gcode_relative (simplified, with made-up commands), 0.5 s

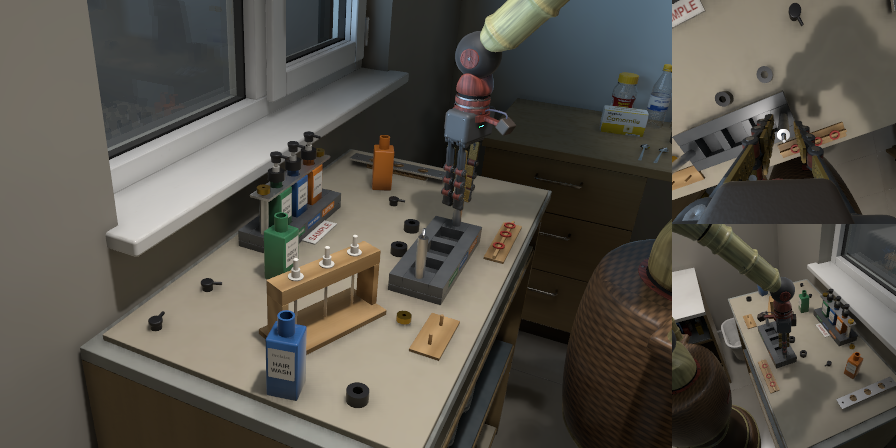R 460 106 116, 0 0 -100, 5 -100 0, 32. Base. Camera -242 1075 655, 66 -59 -47, -66 -75 3

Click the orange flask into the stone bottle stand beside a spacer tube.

G91 G1 X11.7 Y-3.6 Z75.2 A0.0 B0.0 C0.0 S43.8
